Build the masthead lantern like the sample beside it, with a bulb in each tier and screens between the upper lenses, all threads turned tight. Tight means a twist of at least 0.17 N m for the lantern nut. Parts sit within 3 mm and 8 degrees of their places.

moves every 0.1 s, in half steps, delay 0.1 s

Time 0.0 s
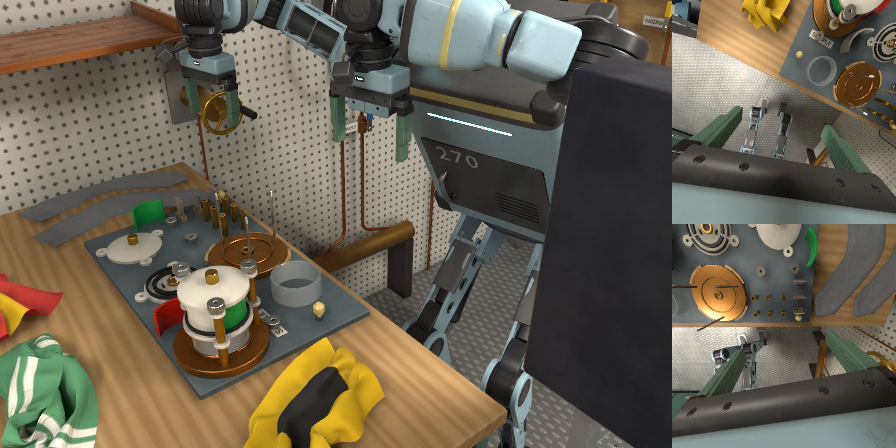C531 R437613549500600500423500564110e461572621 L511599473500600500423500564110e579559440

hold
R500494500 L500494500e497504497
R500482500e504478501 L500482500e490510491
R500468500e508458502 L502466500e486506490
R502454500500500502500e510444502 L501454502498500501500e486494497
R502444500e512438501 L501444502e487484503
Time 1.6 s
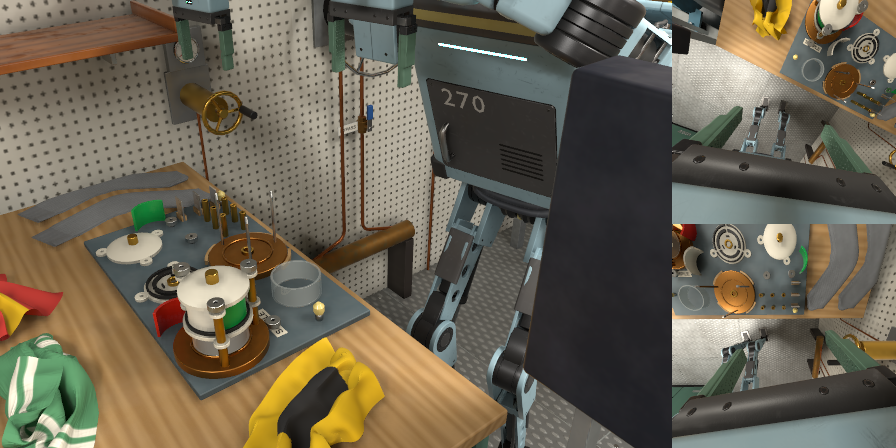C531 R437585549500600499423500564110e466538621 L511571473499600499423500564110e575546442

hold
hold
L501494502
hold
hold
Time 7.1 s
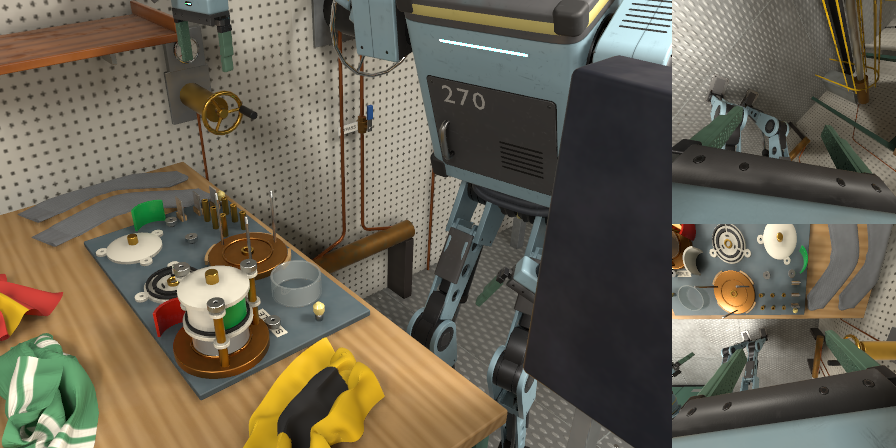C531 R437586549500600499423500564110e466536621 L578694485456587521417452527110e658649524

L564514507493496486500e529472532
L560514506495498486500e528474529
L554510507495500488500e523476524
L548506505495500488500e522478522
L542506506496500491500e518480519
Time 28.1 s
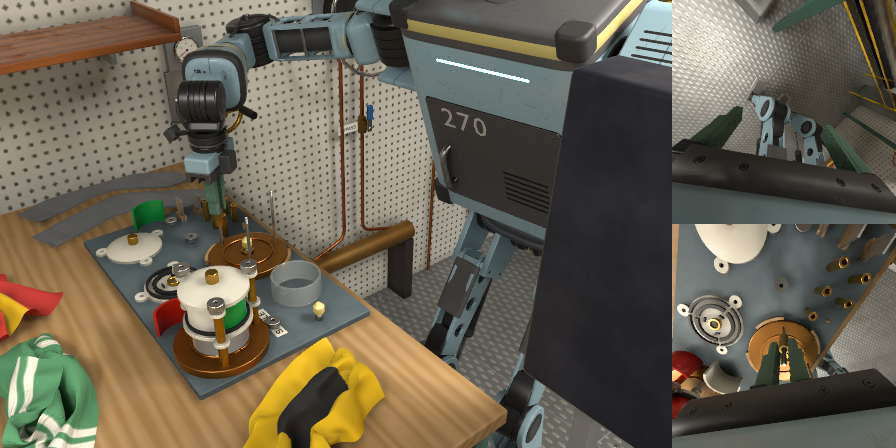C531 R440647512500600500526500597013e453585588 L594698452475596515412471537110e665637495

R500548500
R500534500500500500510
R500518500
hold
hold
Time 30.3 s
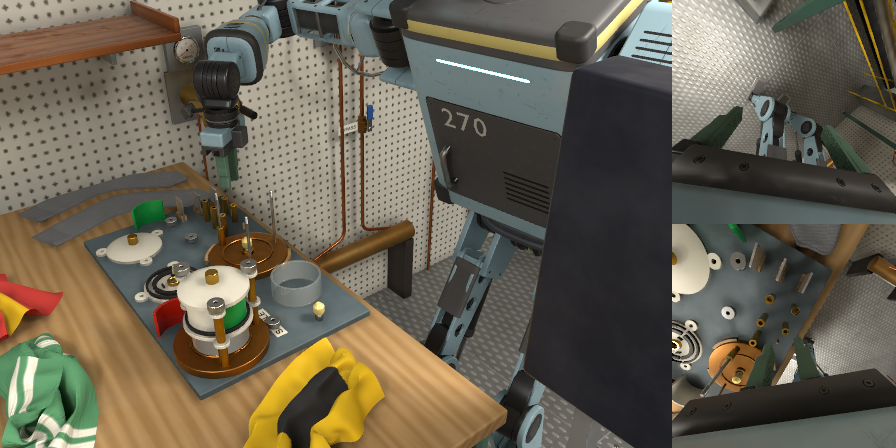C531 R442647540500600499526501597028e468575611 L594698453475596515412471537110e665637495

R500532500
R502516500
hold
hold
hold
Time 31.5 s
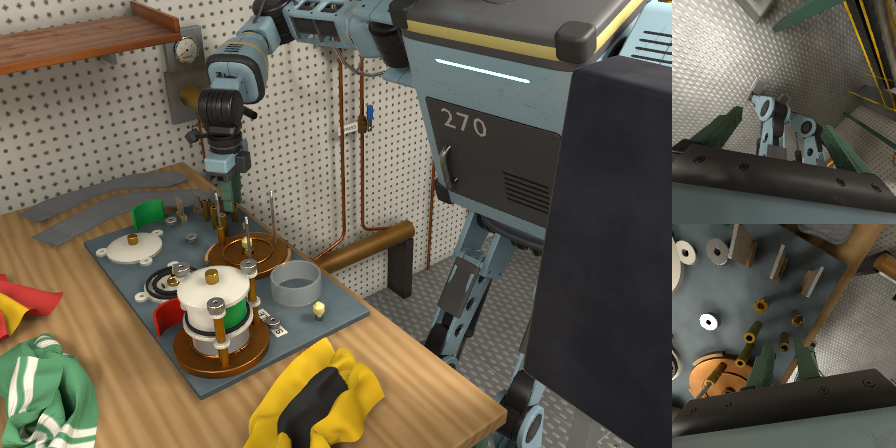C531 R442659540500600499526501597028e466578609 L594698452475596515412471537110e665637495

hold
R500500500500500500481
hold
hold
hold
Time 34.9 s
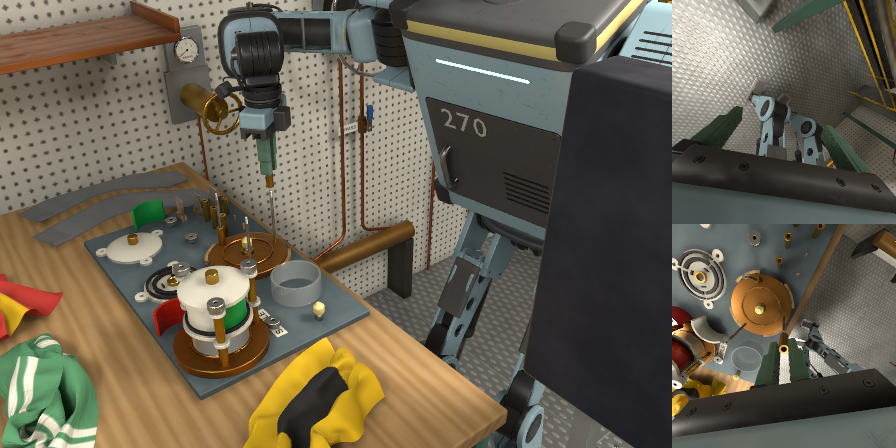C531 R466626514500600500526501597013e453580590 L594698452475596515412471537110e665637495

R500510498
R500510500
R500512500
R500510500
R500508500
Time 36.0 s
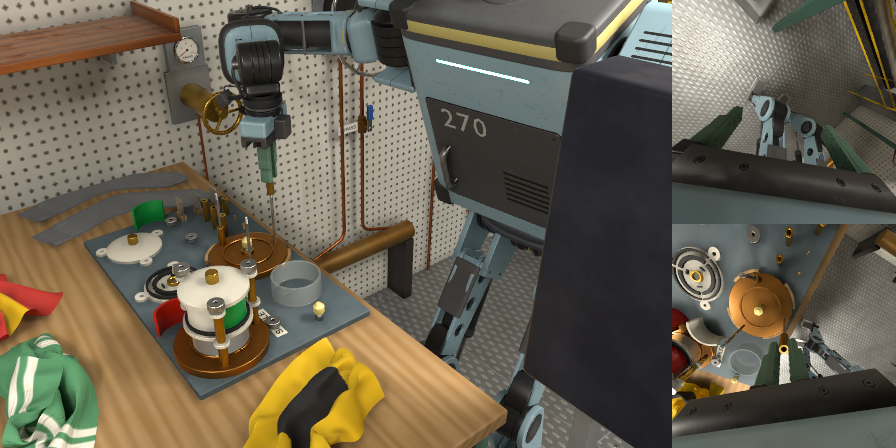C531 R466630514500600500526501597013e453581590 L594698452475596515412471537110e665637495

R500548500
R500556500
R500560500
R500560500
R502562500
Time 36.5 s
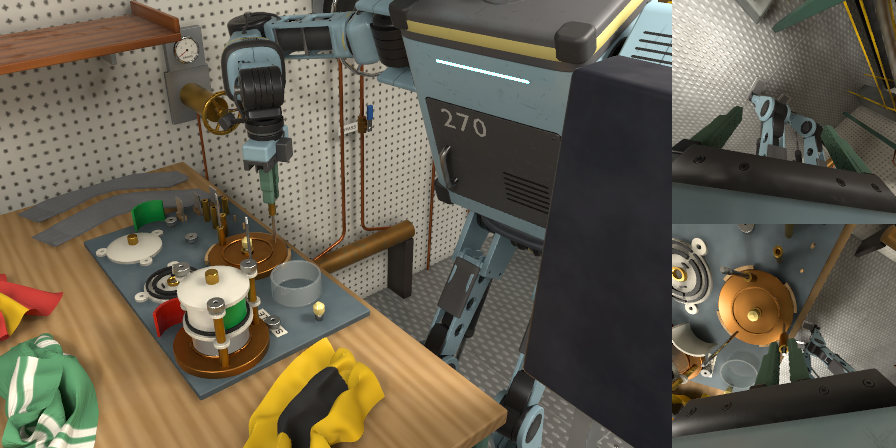C531 R466642514500600500526500597013e454585590 L594698452475596515412471537110e665637495

R500560500
R500548502
R500534500500500502510
R500518500
R500506500500500500500
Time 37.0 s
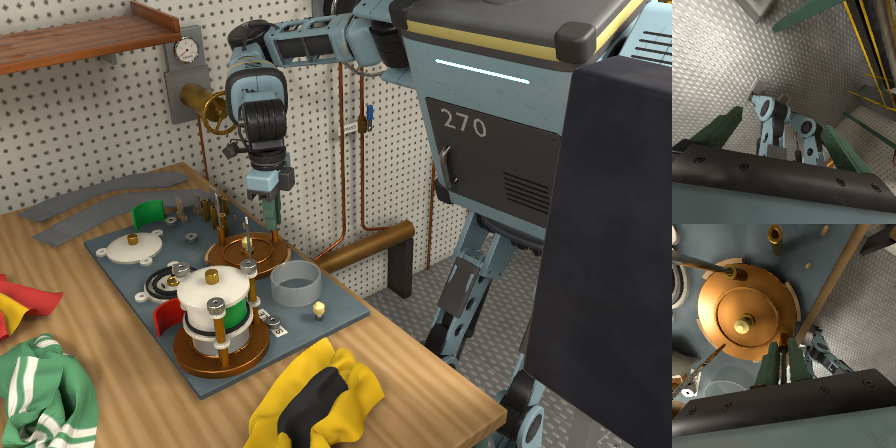C531 R466656514499600500526501597020e454590589 L594698452475596515412471537110e665637495

hold
hold
R500500500
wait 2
R500484500
R500464500e497480504
R500434500
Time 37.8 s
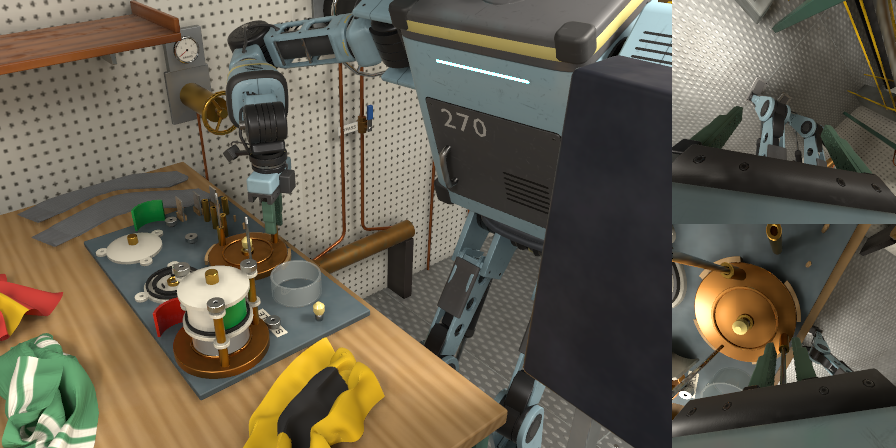C531 R466656514499600500526501597023e454590589 L594698453475596515412471537110e665637495

R498412502
R490402511
R478412523
R459462546
R442518566500500498505
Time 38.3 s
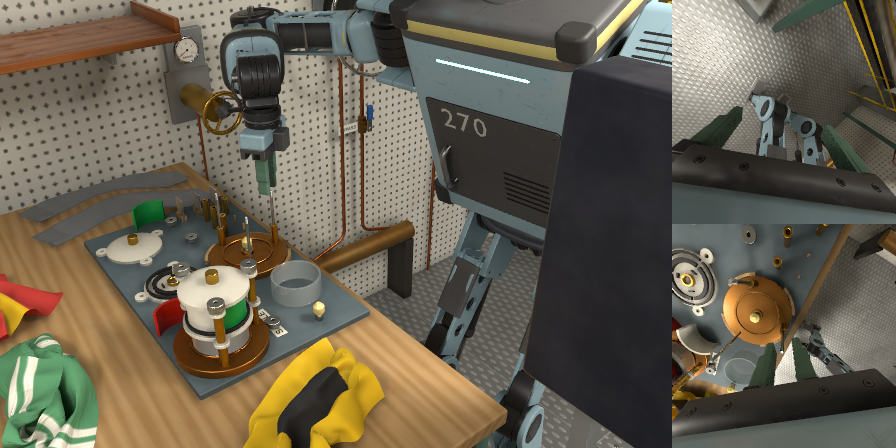C531 R464634516499600499526501597023e455582593 L594698452475596515412471537110e665637495

R434548575
R432554577
R432554575
R435552573
R439548570
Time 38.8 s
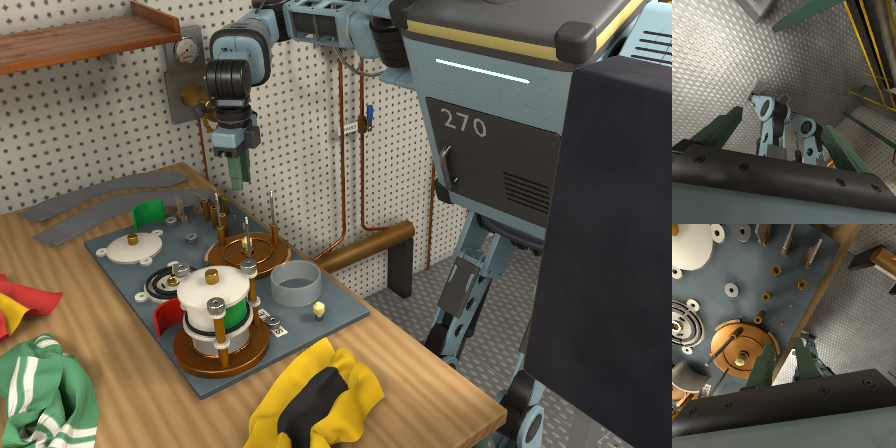C531 R447644535500600499526501597028e466576609 L594698453475596515412471537110e665637495

R448544561
R466534539
R483524520
R493512507
R498504502
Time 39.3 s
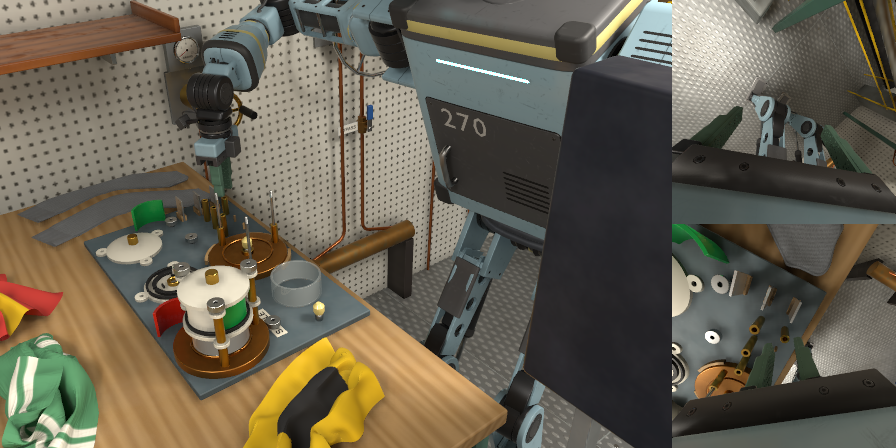C531 R436654548500600499526501597028e470574613 L594698453475596515412471537110e665637495

hold
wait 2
R502510500
R502522500
R502526500
R500520500
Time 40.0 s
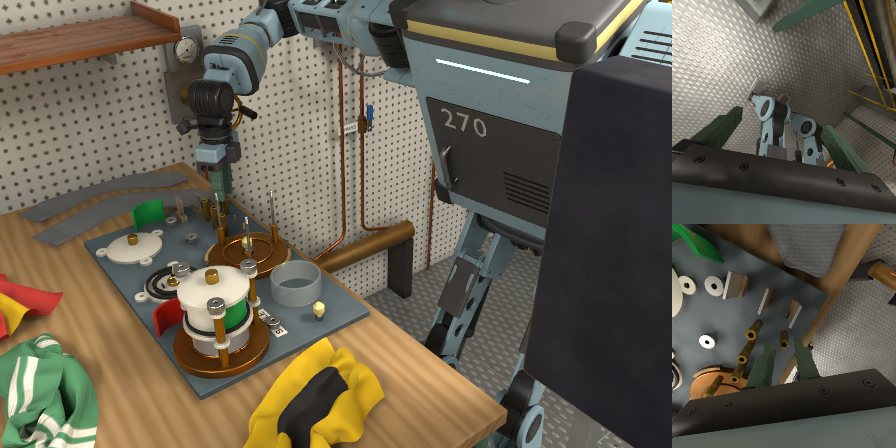C531 R436657548500600499526501597028e469575613 L594698452475596515412471537110e665637495

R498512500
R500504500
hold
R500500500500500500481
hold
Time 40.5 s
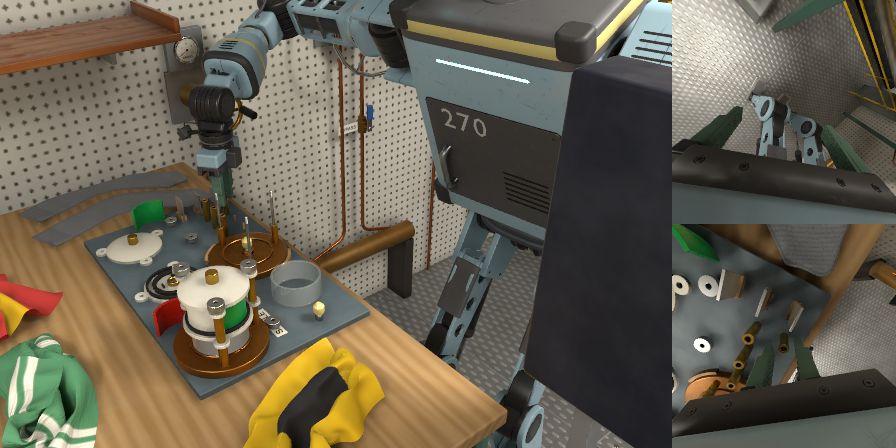C531 R436660548500600499526501597028e469575612 L594698452475596515412471537110e665637495

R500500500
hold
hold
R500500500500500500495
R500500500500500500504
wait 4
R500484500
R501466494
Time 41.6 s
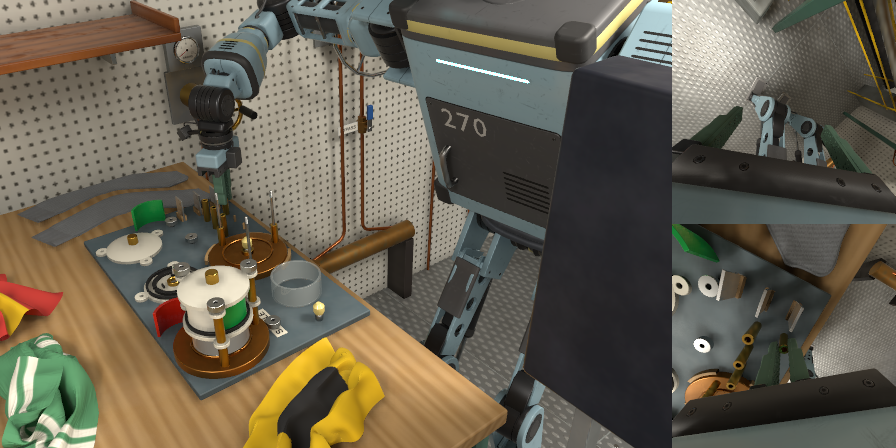C531 R436660549500600499526501597013e468575612 L594698452475596515412471537110e665637495

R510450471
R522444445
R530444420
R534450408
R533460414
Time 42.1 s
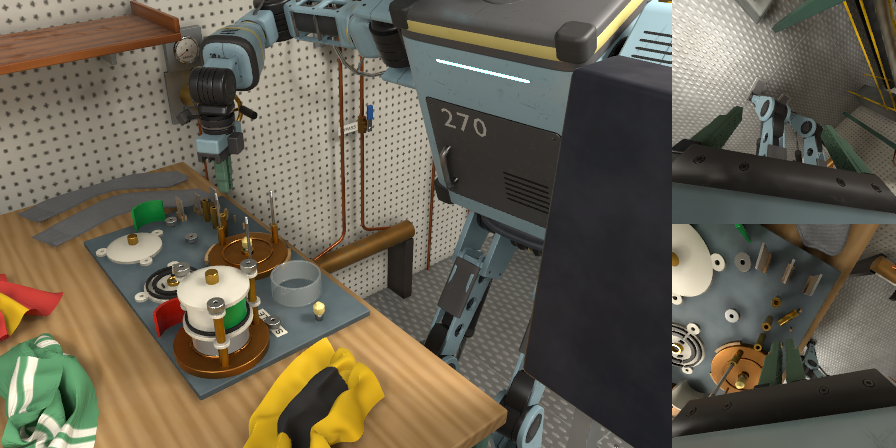C531 R441646535500600499526501597007e466577609 L594698453475596515412471537110e665637495

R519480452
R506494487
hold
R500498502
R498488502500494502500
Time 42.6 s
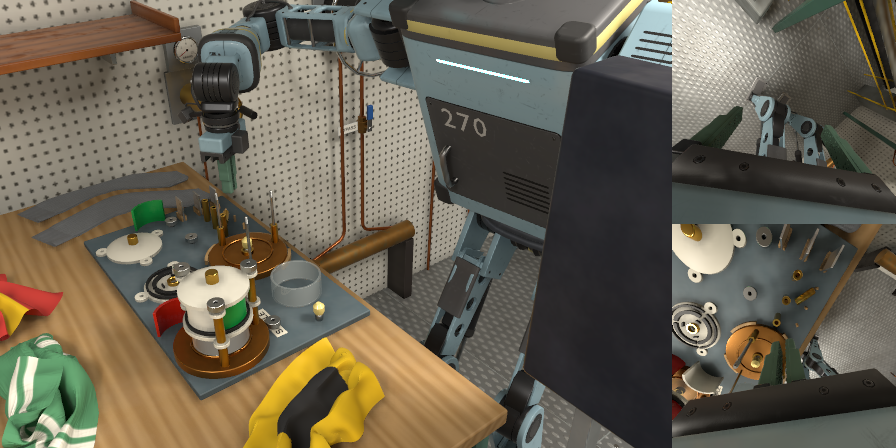C531 R444642527500600499526501597007e460580602 L594698453475596515412471537110e665637495

R495480505501482504500
R491486517501454510500
R486496526500428516500
R483504532497412520500
R481508530495406521521
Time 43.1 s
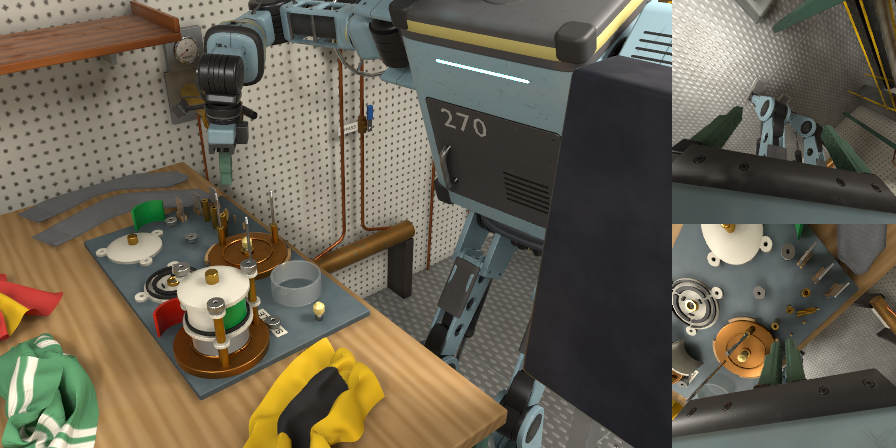C531 R442639531491600497486501599007e463578606 L594698452475596515412471537110e665637495

R483510530491404521500
R486510526487406518500
R488512525486416514500e547470539
R491514523486424512500e540478530
R491516519486430510500e531486523
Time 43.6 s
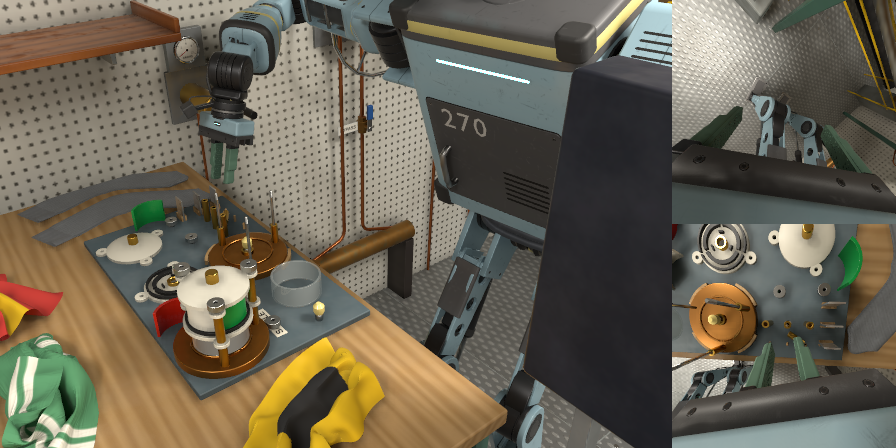C531 R438642538485596476418501557028e475569618 L594698453475596515412471537110e665637495

R493522519487434506500
R493526517485436504500
R497540518488442502500
R498558516488448502500
R498560512492460501500
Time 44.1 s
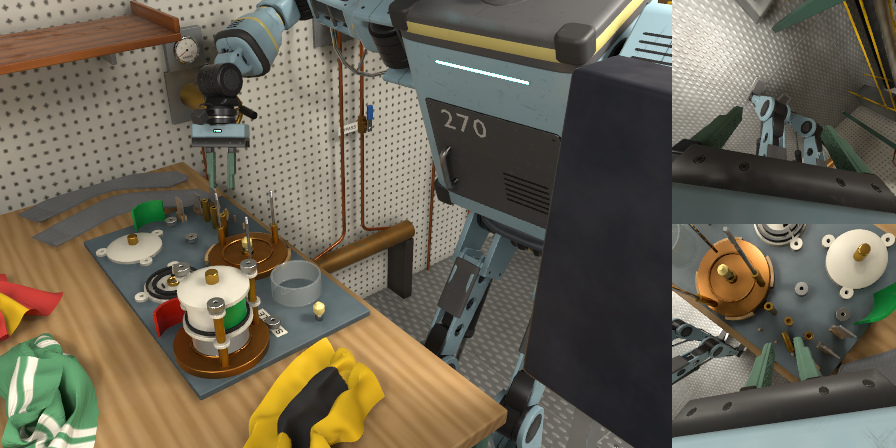C531 R437650543499591459400500503028e480567621 L594698452475596515412471537110e665637495

R499546506496478499500
R502526502
R502510500
hold
R500500500
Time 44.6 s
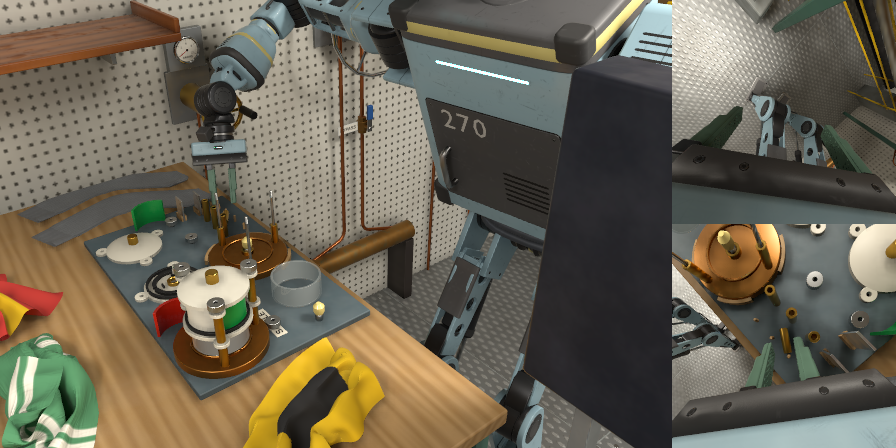C531 R437659544505590456401500489028e476570619 L594698452475596515412471537110e665637495

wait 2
R500510500
R500520500500502502500
R498526500
R498526500
R500524498
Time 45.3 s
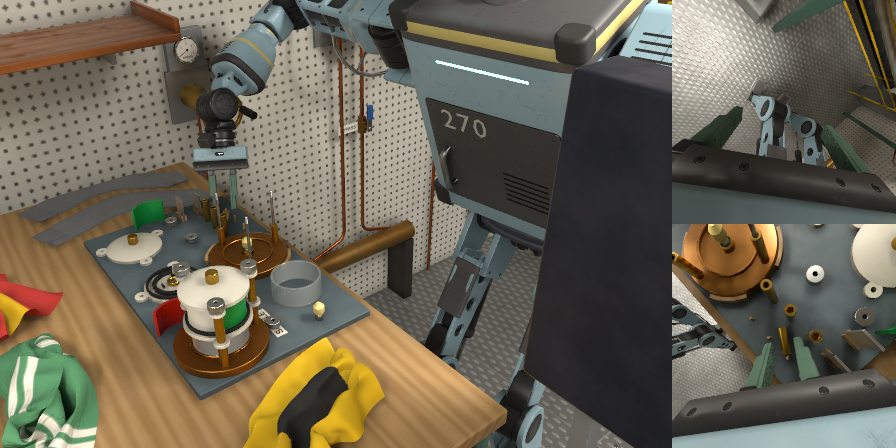C531 R436663544504590456401499490028e475571618 L594698452475596515412471537110e665637495

R500518500
R500510500
hold
hold
R500500500500500500481
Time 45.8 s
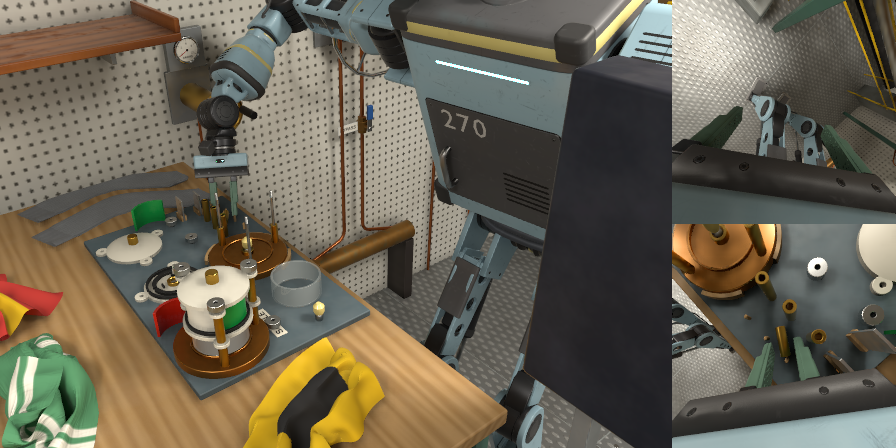C531 R436666544504590456401499490028e473573617 L594698452475596515412471537110e665637495

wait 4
R500500500500500500496
hold
hold
R500484500
R500466500
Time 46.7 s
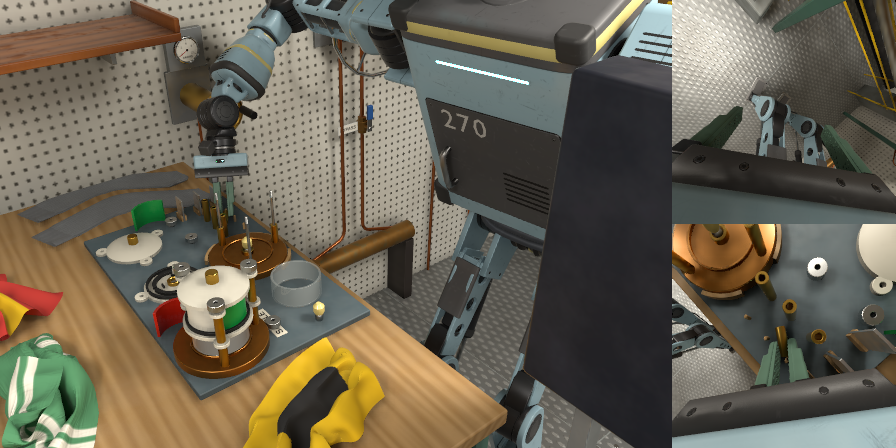C531 R436666544504590456401499490012e473573617 L594698452475596515412471537110e665637495

R498444500500502500500
R496432497504506501500
R495440491514522498500
R490454486523538497500
R486470484531550496500
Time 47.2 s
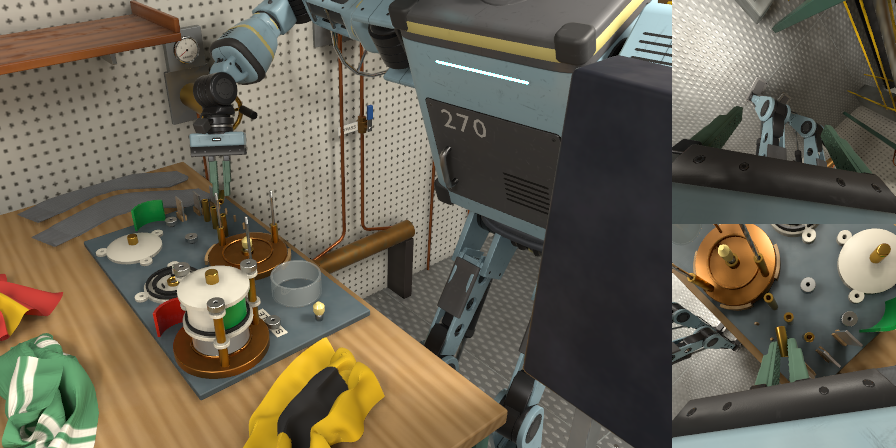C531 R436653543501592460400500497012e477568620 L594698453475596515412471537110e665637495

R485484482535558495500
R485496480536562491500
R489502480534562487500
R491504480533562483500
R493502479532562478500e449544434
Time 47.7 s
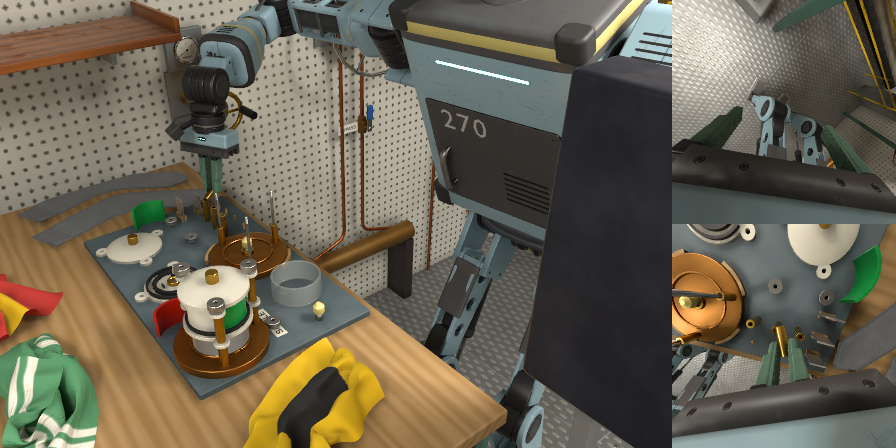C531 R432649538496600491412501547012e467576611 L594698452475596515412471537110e665637495

R495502477528562474500e454536430
R498500475524562471500
R500502476523560469500
R500500472519560468500
R500500470513560466500
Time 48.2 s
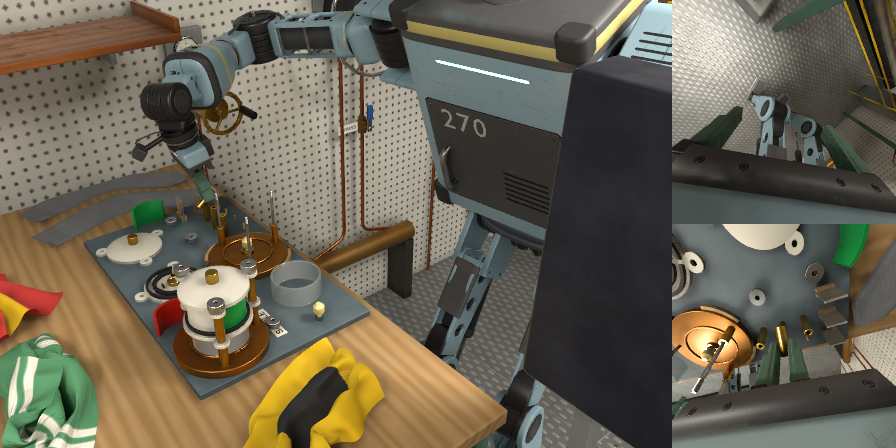C531 R431649532523597512452501587012e455586593 L594698452475596515412471537110e665637495

R499500467509560465500
R497498467505560464500
R497498465501560464500
R495498463497562463500
R494498461493562465500
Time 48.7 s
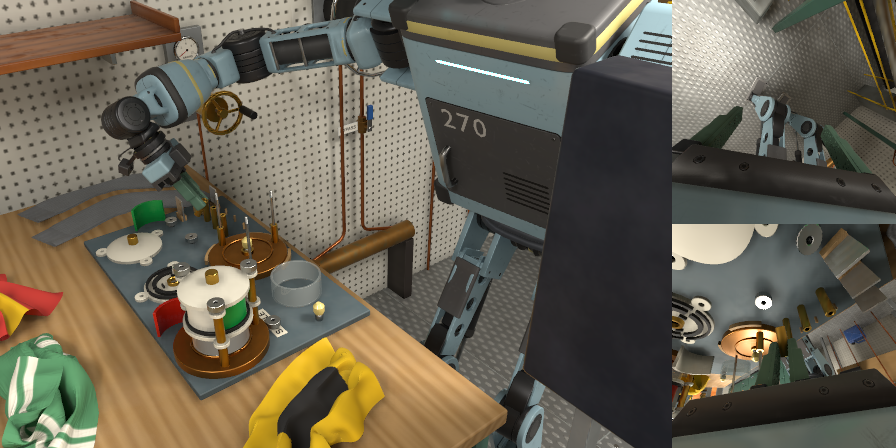C531 R430648523557582496506501600012e451592581 L594698452475596515412471537110e665637495

R492496458489560466500
R490496458485560465500e507512509
R488500458481562467500
R484506459478562470500
R487526468479550479500
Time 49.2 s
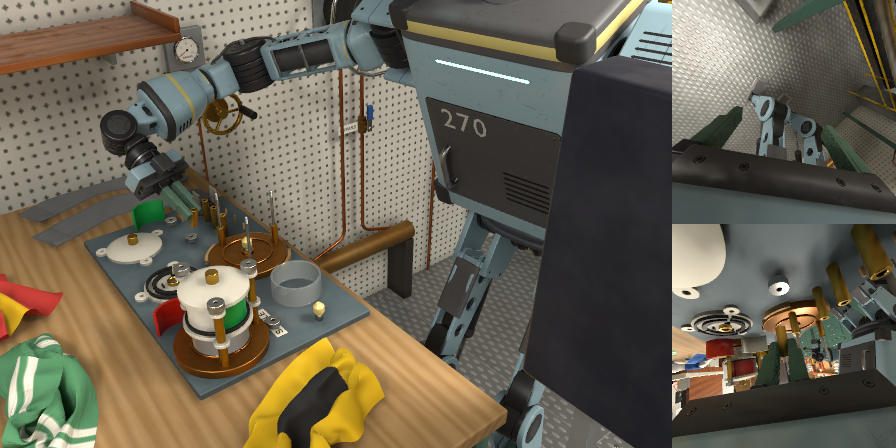C531 R428647512566557451559501581012e453596582 L594698452475596515412471537110e665637495

R491548478484534487500
R496554487491518493500
R497542493496508497500
R500522498
R502508500
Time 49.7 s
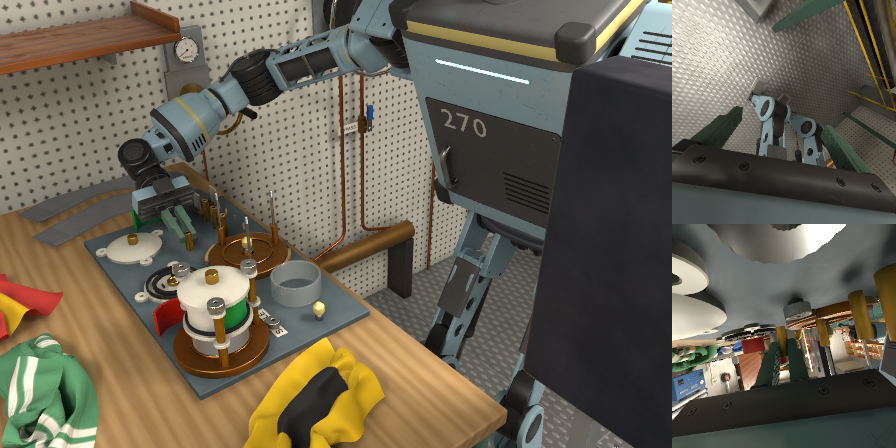C531 R425657507555542428579501561012e456604583 L594698452475596515412471537110e665637495

hold
hold
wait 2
R498502502
R498504502
R498508502
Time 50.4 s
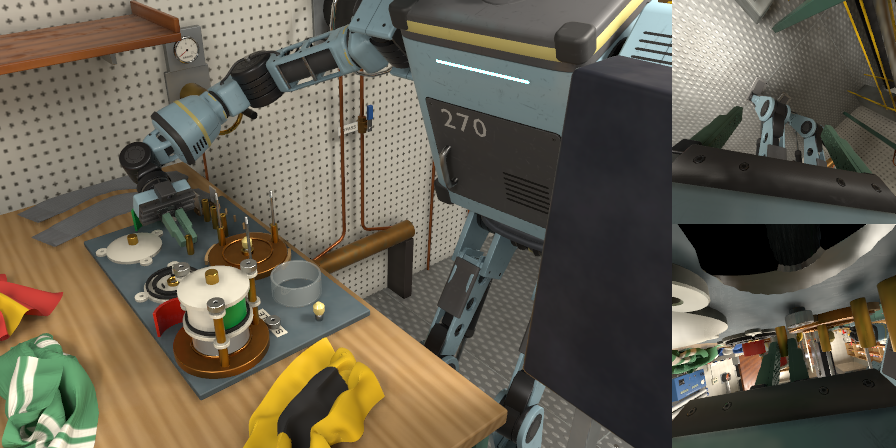C531 R425659507555542428579501561012e456605583 L594698452475596515412471537110e665637495

R498508500
R500506500498500500500
R500504500
hold
hold
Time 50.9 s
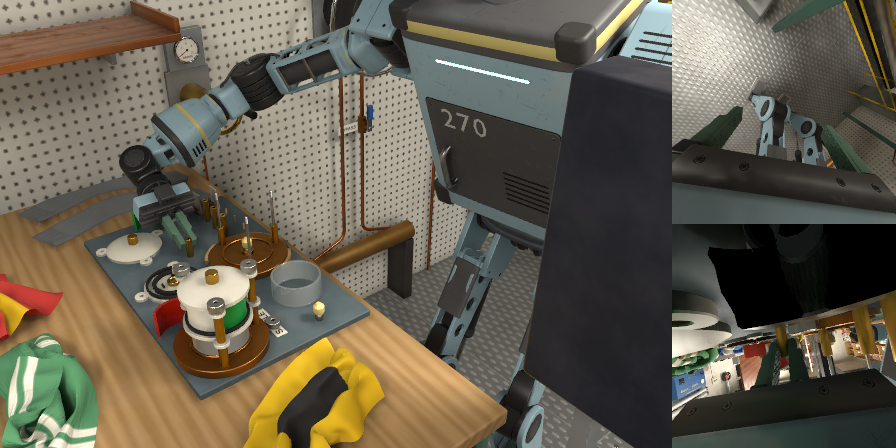C531 R425660507555542428579501561012e456606582 L594698452475596515412471537110e665637495

R500502500502500502514
hold
R500502500500500500500
hold
R500496500
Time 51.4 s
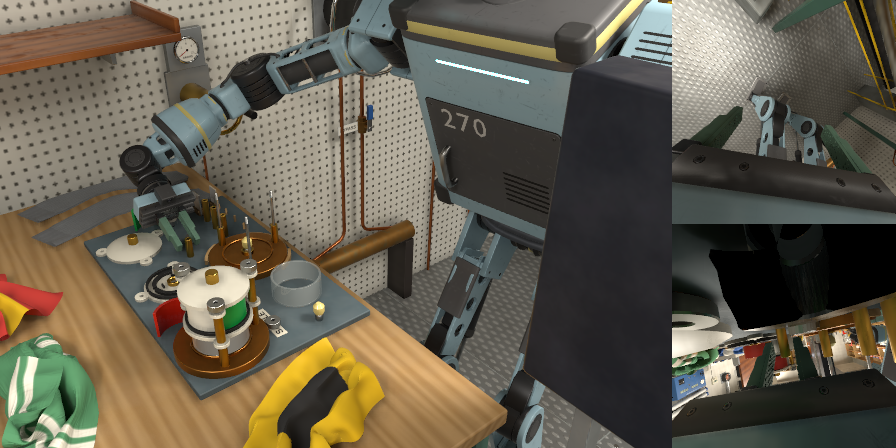C531 R425660507555542428579502561026e456606582 L594698453475596515412471537110e665637495

R500484500
R500474500505498505500
R500468498522494517500
R502468498540488532500
R504482499552484546500
